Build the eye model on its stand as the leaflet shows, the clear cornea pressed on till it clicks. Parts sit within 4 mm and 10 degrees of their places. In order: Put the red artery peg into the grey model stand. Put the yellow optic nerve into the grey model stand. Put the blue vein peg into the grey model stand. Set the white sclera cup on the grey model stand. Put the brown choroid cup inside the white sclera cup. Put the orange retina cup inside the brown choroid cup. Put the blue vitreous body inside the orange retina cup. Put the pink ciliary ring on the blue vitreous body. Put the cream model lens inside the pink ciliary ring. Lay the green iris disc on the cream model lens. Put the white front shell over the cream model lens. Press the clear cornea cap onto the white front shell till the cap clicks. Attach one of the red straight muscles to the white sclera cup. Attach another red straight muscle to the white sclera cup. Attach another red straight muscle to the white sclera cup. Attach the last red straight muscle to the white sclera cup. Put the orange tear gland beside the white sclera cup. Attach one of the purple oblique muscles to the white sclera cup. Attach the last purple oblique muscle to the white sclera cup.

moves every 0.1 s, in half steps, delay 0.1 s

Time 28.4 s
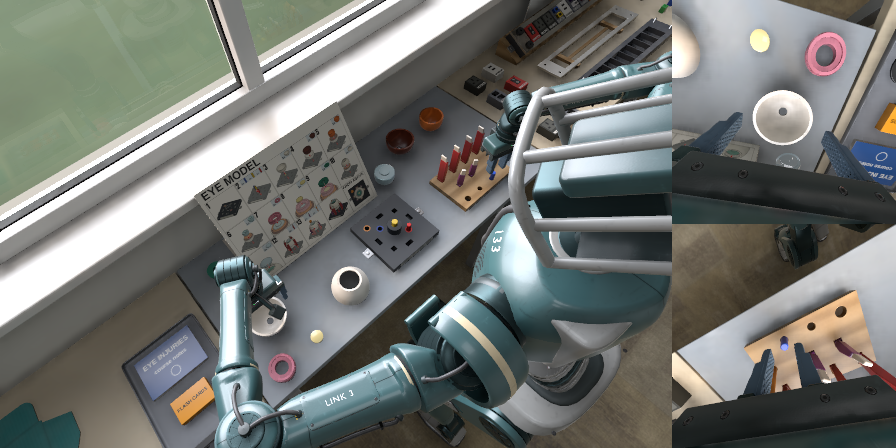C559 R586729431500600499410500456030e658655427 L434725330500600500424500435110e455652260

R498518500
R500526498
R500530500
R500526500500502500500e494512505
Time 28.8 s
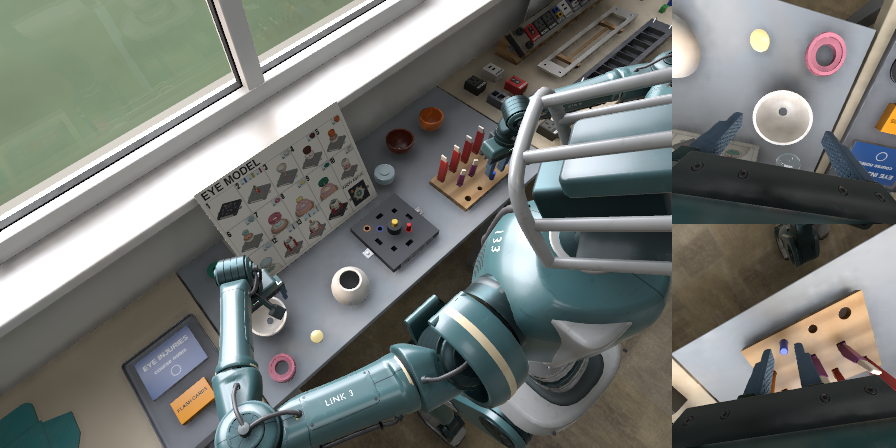C559 R586733431500600500410500456030e657655427 L434725330500600500424500435110e455652260

R500518500e498514502
hold
hold
hold
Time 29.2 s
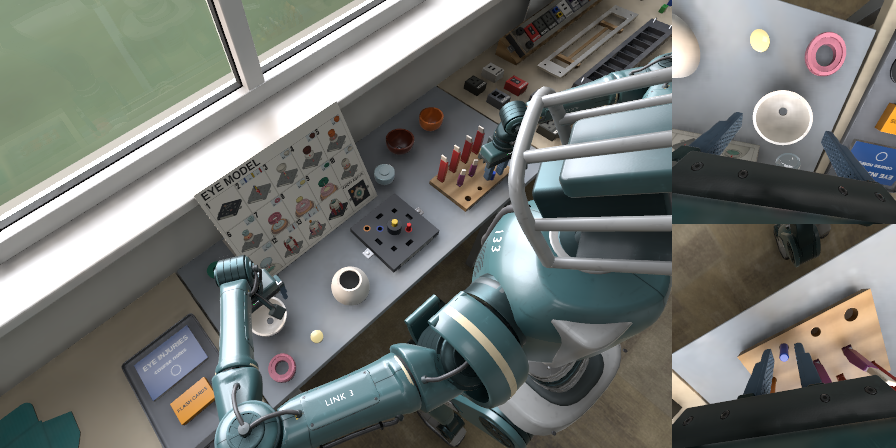C559 R586737431500600500410500457030e657657428 L434725330500600500424500435110e455652260

R500500500500500500470
hold
hold
hold
hold
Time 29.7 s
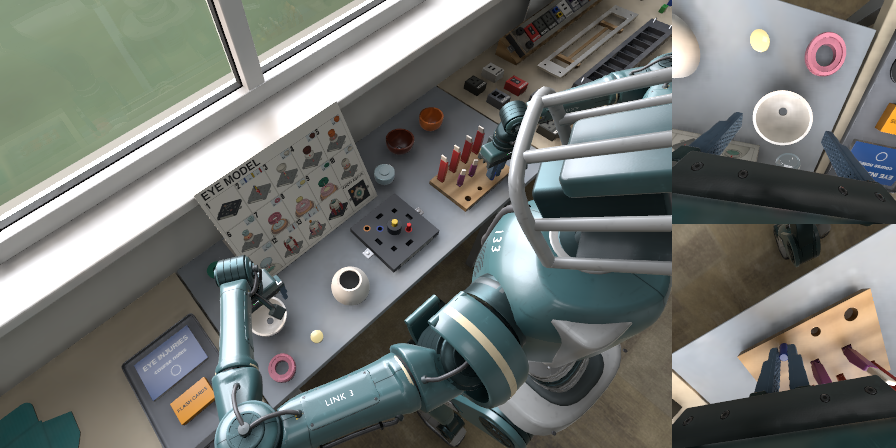C559 R586737431500600500410500457011e657657428 L434725330500600500424500435110e455652260

hold
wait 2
R500486500 L498512502
R500472500 L498526504e495510511
R498458500500498500500 L498538504498498500500e495514509
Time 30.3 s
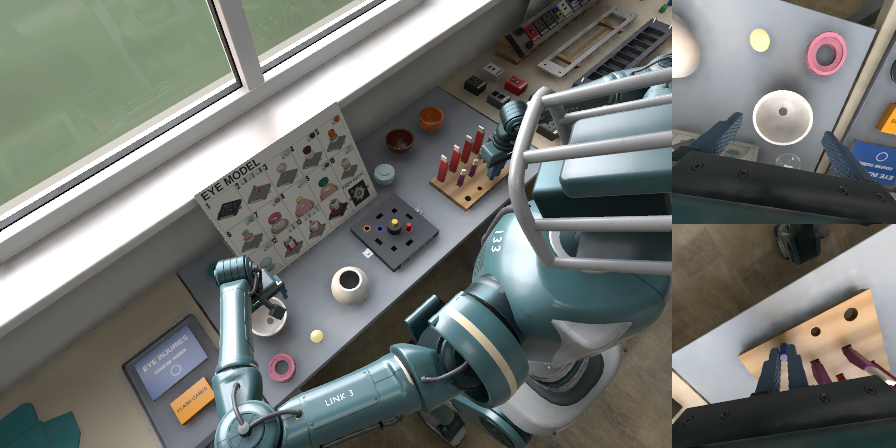C559 R586736431500600500410500457011e657657428 L434726330500600500424500435110e455652260

R494444497500496500500 L498542504
R475426488500490500500 L498536502
R451418477500484500500 L500524500500500502476
R420424464500478500500 L500512500
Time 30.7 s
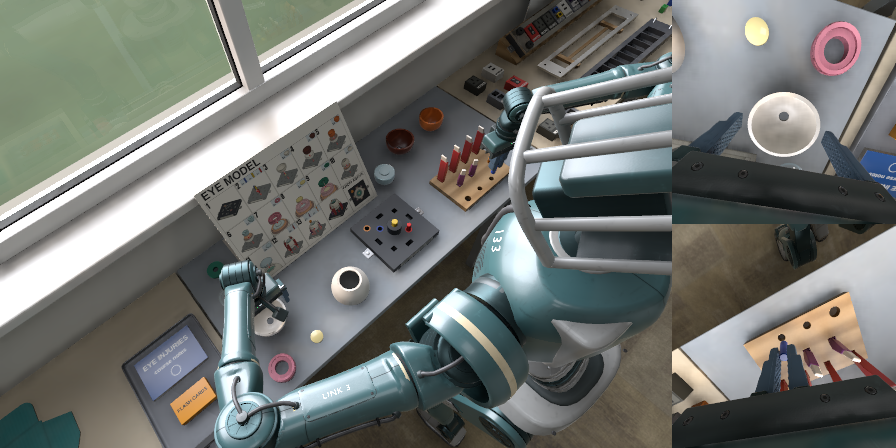C559 R583724430500600500411500454011e658655427 L434734331500600499424500435110e454654263

R399444452500474500500e394452547
R386464447498470500500e372452543
R380478444498468500500e358460532
R380490442498468500500e357474520
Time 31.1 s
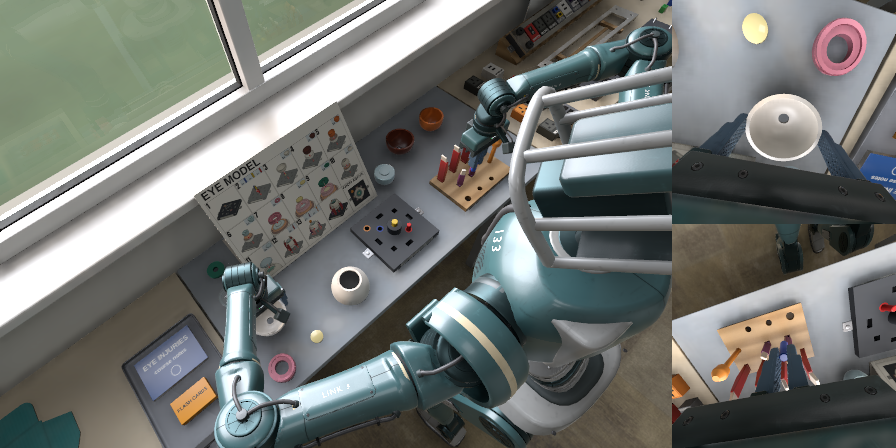C559 R564711421500600500421501438011e637646436 L434735331500600499424499434096e453655263

R380496442500468502500e358484506
R380502444500466502500e361492494 L500502500
R378506442500466502500e364500483
R378514444498468502500e369510473
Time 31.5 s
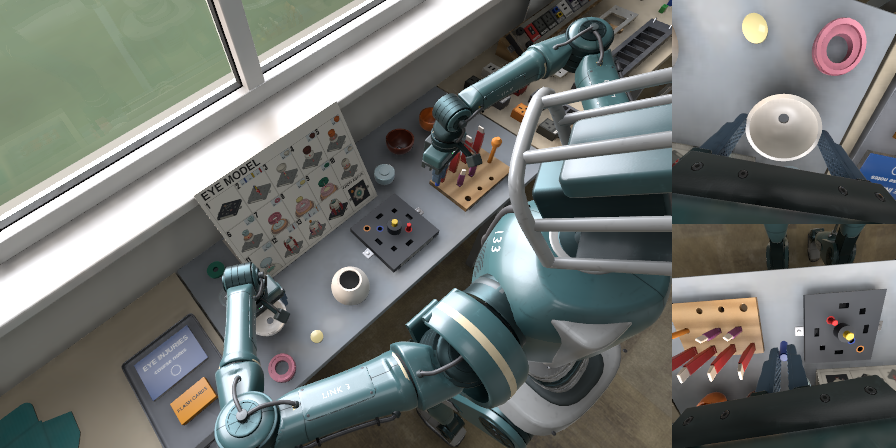C559 R538710409501600500438501421011e606641438 L434735331499600499424499434096e453655263

R382526445498470502500e378518464
R393544450500472502500
R405560457500476502500
R435570470500482502500
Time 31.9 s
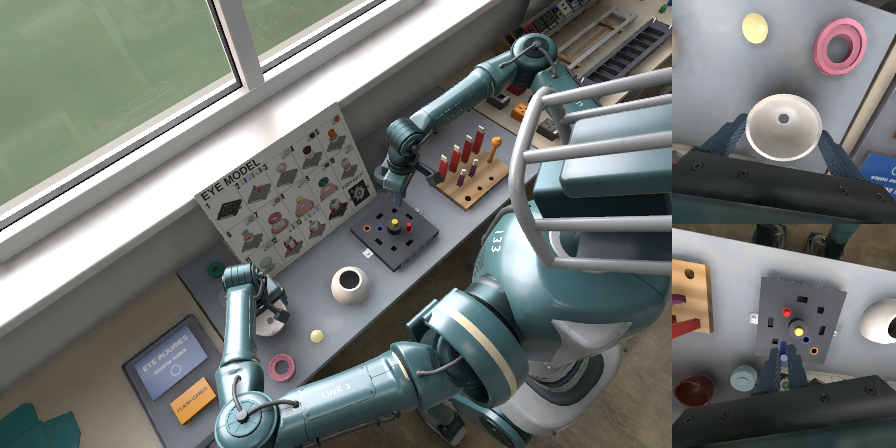C559 R514715397501600500457500410011e580645431 L434735331500600499424499435096e453655263

R462570484500486502500
R481558496
R492538501
R498520502500498500500
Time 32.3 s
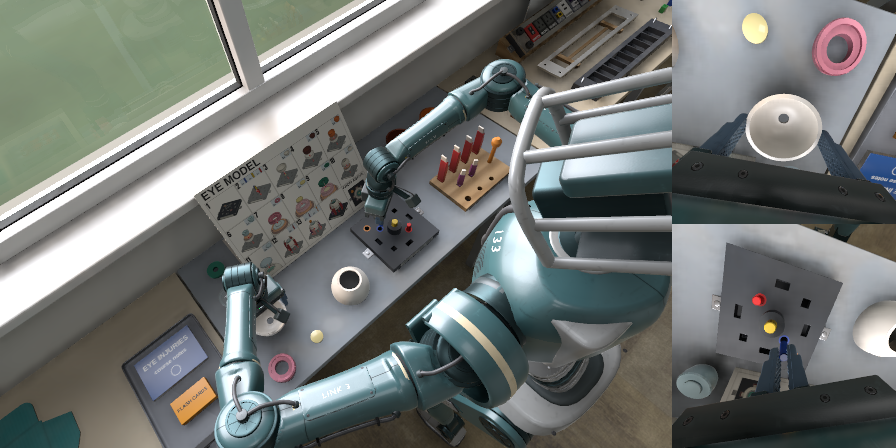C559 R504728392500600500467500406011e569654425 L434735331500600499424499435096e453655263

hold
hold
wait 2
R502502500
R502504500
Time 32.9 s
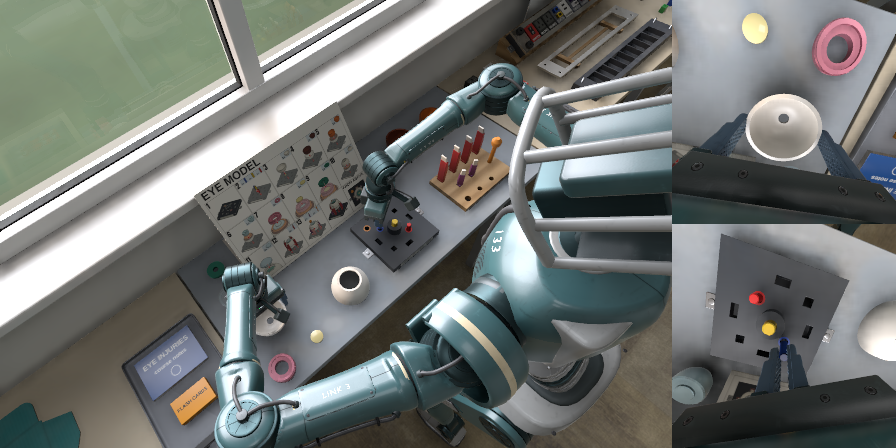C559 R504731393500600500468500405011e569655425 L434735331500600499424499434096e453655263

R500508500
R498510500
R500510500
R500510500
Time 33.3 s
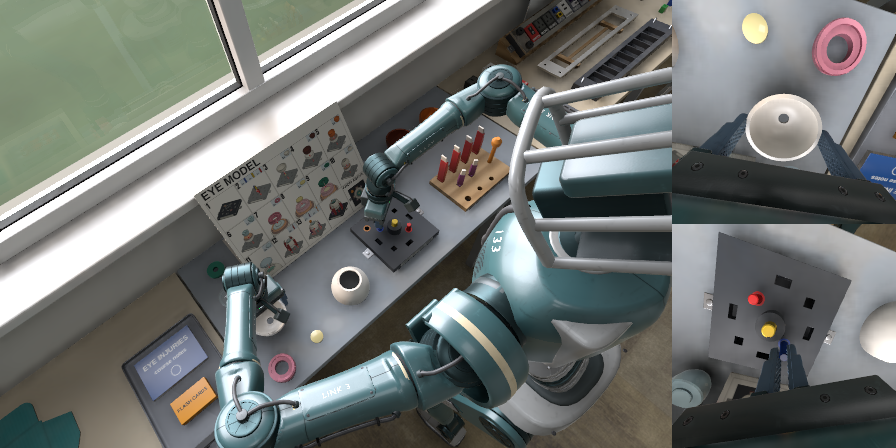C559 R504732393500600500468500405011e568656425 L434735331500600499424499434096e453655263

R500510500
R500510500
R500508500
R500510500
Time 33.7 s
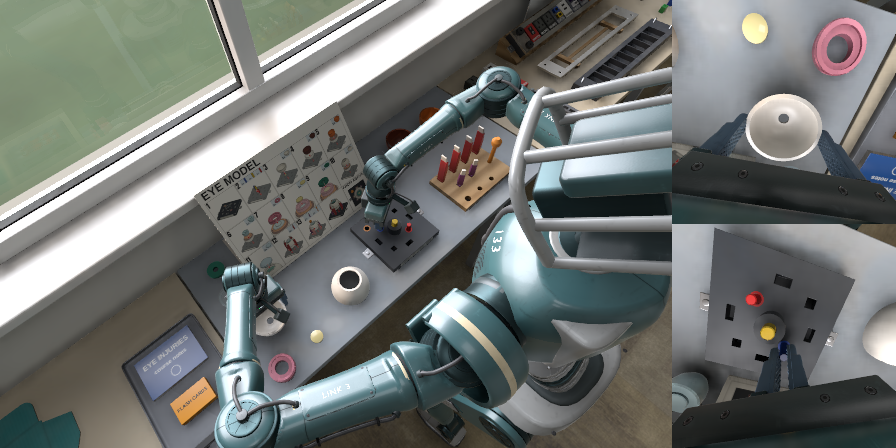C559 R504734393500600500468500405011e568657425 L434735331500600499424499434096e453655263

R500510500
R500508500
hold
hold
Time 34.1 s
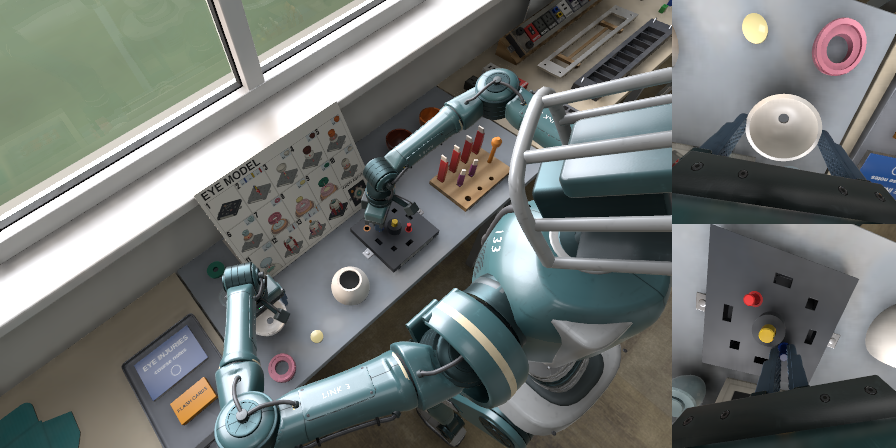C559 R504736393500600500468500405011e568658425 L434735331499600499424499434096e453655263

R500502500500500500511
hold
hold
hold
R500496500 L500498500
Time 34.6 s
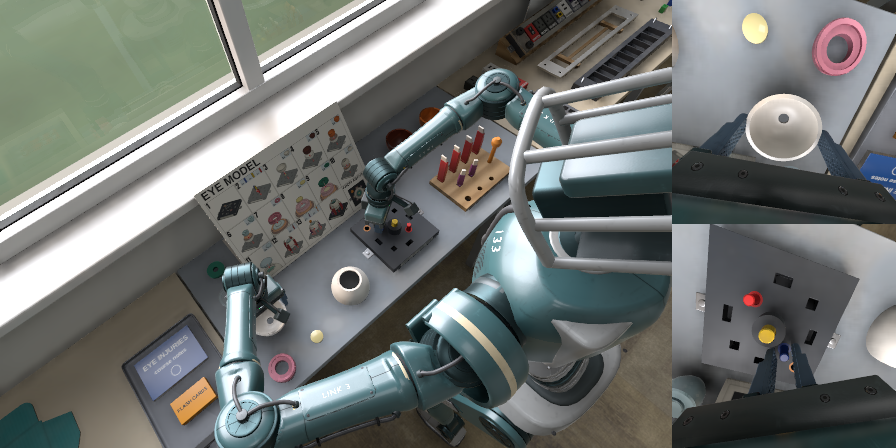C559 R504736393500600500468500405022e568658425 L434735331500600499424499434096e453655263

R500484500 L500484500
R500468504 L505466506
R504454516500502500500 L526444520
R507448533500506500540 L550432537
